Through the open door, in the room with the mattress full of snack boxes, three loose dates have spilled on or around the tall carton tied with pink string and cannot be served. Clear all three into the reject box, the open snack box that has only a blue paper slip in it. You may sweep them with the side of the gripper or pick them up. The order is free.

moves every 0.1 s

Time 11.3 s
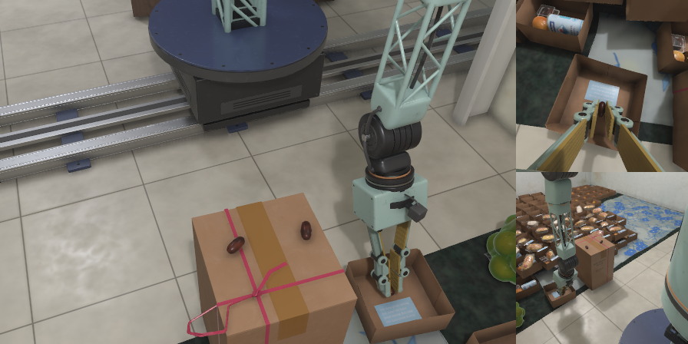C546 R574732395514593466408500461016e560535428

R502515498
R501508498499500500509
hold
R500501500
hold
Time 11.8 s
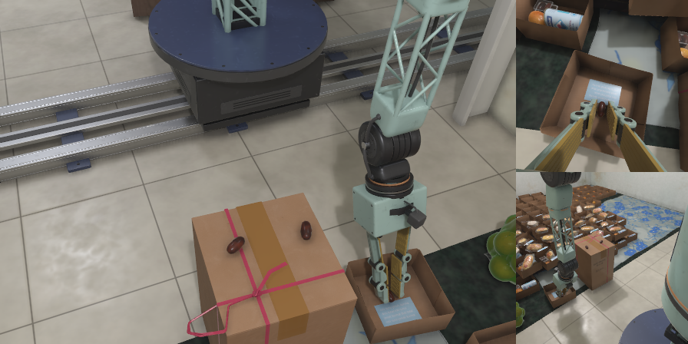C546 R575736395514593465408500461025e559539431

hold
hold
R498489501
R496476502
R493463501
R489457501501500500511
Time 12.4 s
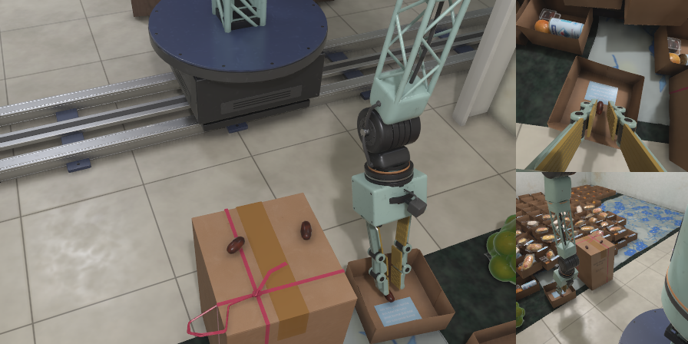C546 R573726396515592465408500461025e560530427

R487451499501501500500
R486451497502502500500
R484450495502504501500
R483450493502505501500
R483450493502506501500
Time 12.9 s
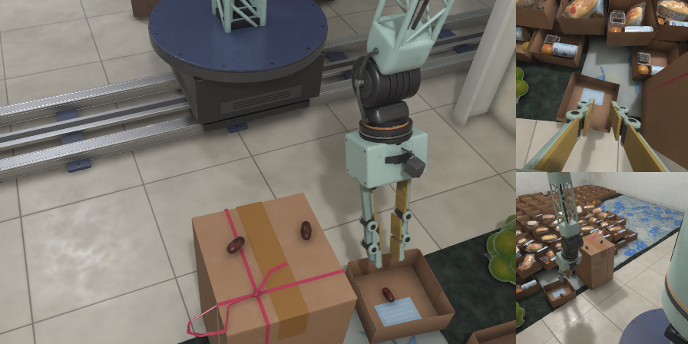C546 R565699394513593465406501466036e556503417

R482451493503507501500
R481451493503507501500
R480451492502507501500
R479452492502507501500
R476453491502507501500
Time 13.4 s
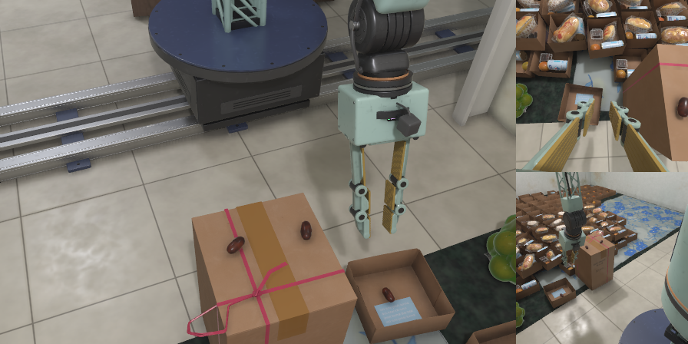C546 R555675391509594466403501477036e549475412

R471457489502507501500
R466462487502507501500
R461470485502507501500
R457479484502506501500
R459490485501505501500
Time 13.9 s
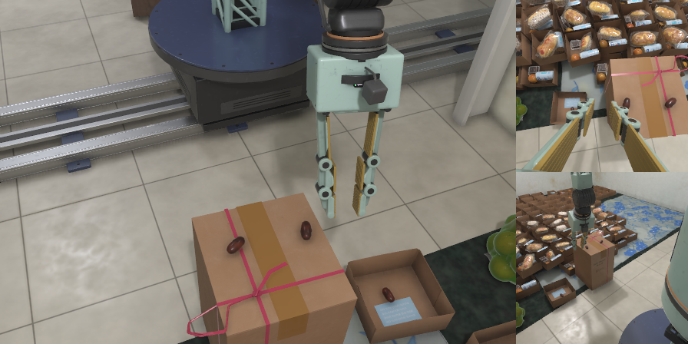C546 R535654384505595468401502490036e532456407

R465498487
R475502490500502502500
R484503493
R492502496
hold
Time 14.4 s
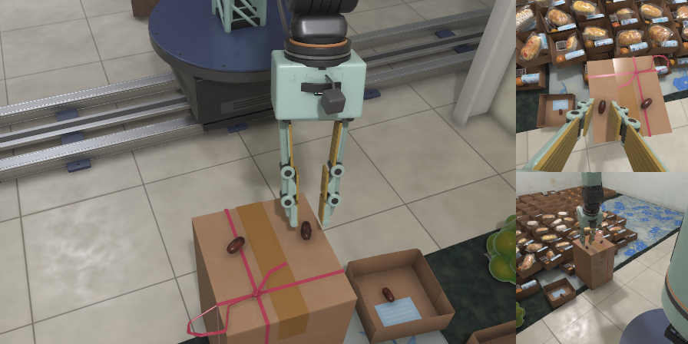C546 R523654379503595469400501493036e520456405

hold
hold
R501502500500503500500
R501505499500505500500
R500507499500506500500
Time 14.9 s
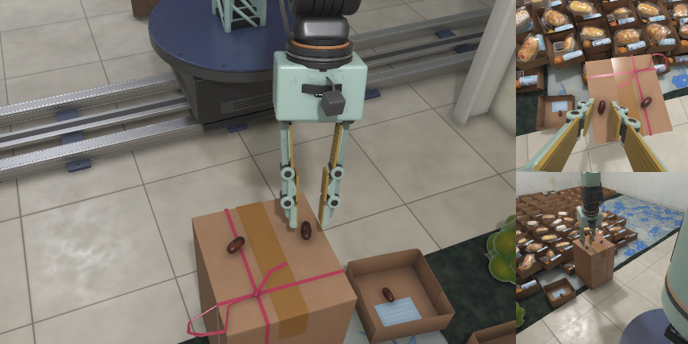C546 R523655379501595468400500497036e522457405

R500507499500506500500
R500509498500505500500
R500511498
R500509499
R501505499
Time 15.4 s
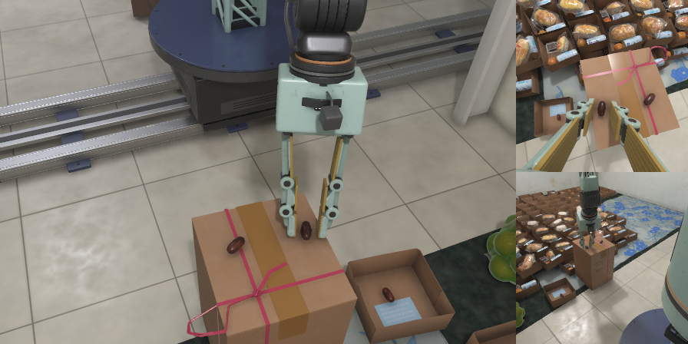C546 R523660378499595469400500504036e523462405

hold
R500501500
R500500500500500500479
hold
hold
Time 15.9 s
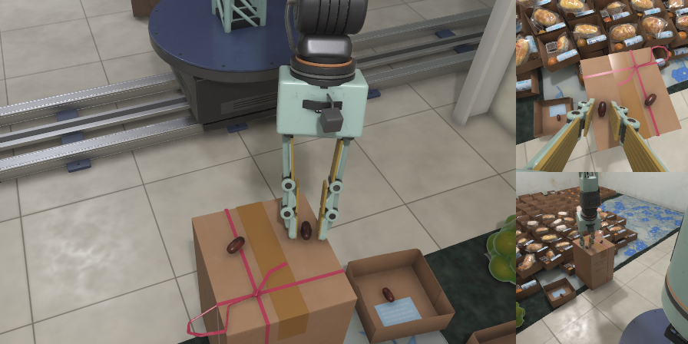C546 R523661378499595468400500504028e524462405

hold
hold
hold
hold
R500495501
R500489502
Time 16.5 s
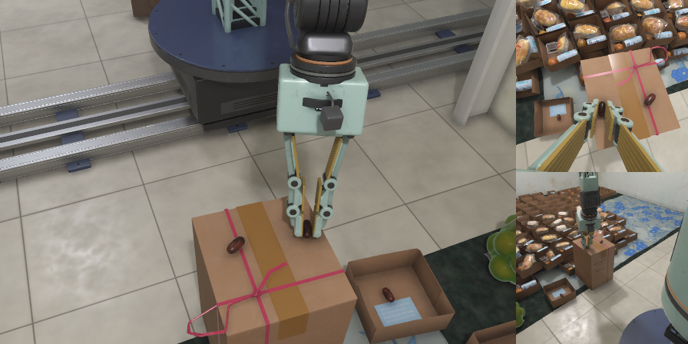C546 R523659378499595468400500504016e524462405

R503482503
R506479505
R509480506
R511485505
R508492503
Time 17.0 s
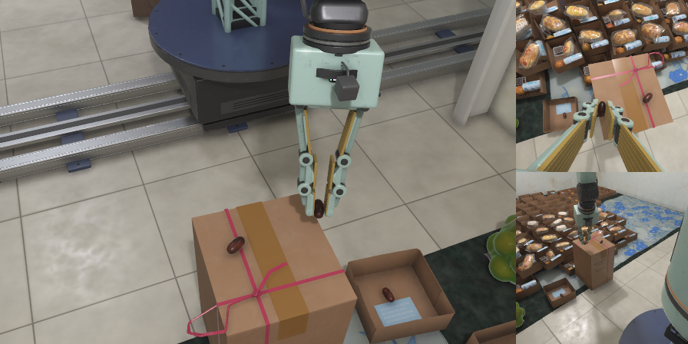C546 R527650380499595468400500503017e527452407

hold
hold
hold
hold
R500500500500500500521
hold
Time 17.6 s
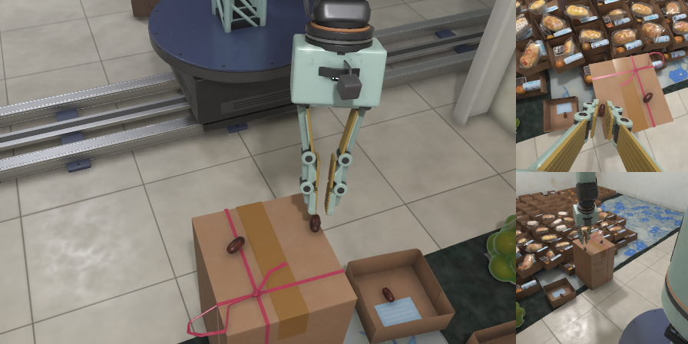C546 R527649381499595468400500504015e528451407

hold
hold
R500501500
R500506502500503500500
R499512503500505500500
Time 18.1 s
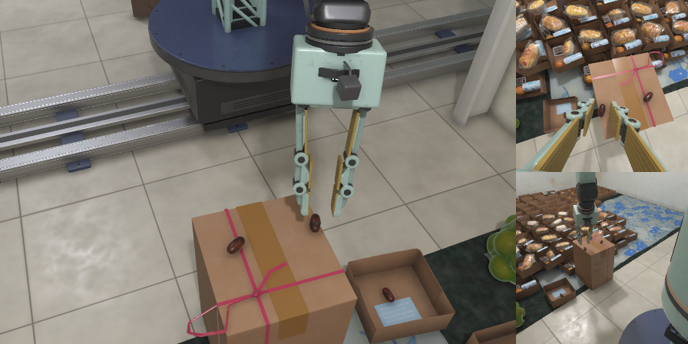C546 R527650381499595469400500505036e529452407

R499516503500504500500
R499518502500503500500
R500517500500502501500
R500513500
R500508499
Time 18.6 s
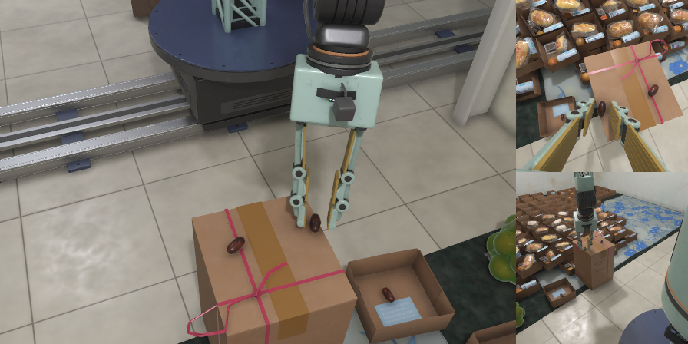C546 R527659382496595469401500511036e530461406

R500505499
hold
R500501500
R500500500500500500479
hold
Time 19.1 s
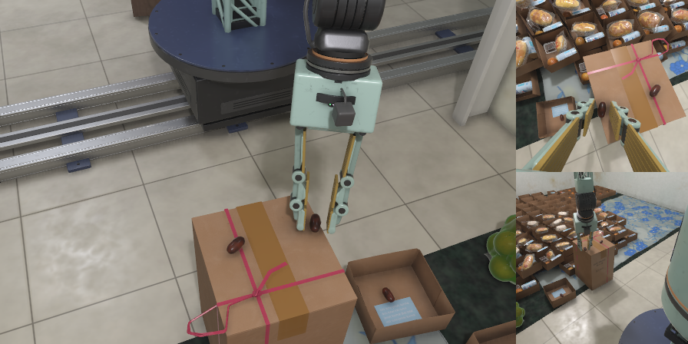C546 R527661381496595469401500511035e530462406

hold
hold
R500499500
R500495501
R501490502
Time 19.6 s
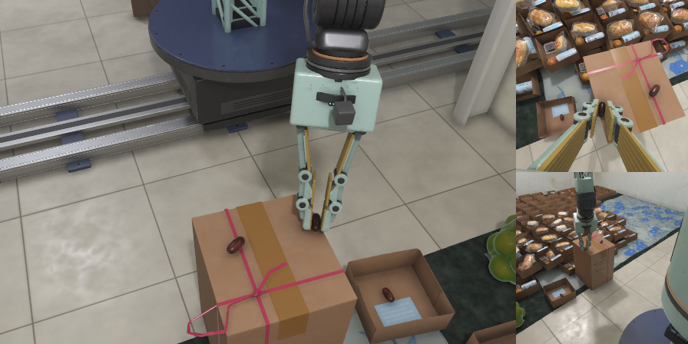C546 R527660382496595469401500511016e530461406

R503483503
R506478504
R510480505500500500500
R511485504
R507492503
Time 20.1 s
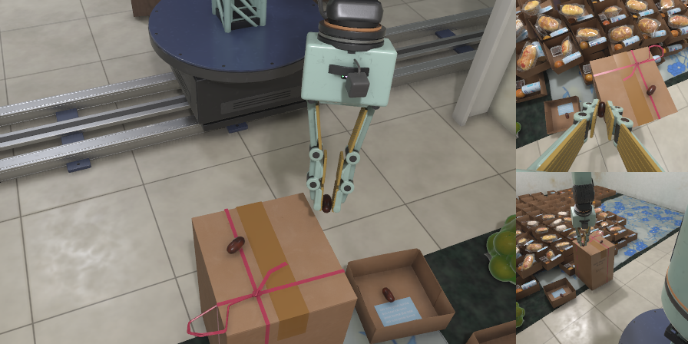C546 R531650384497595468401500511016e534452408

hold
hold
hold
R508508501
R517516502500499500500
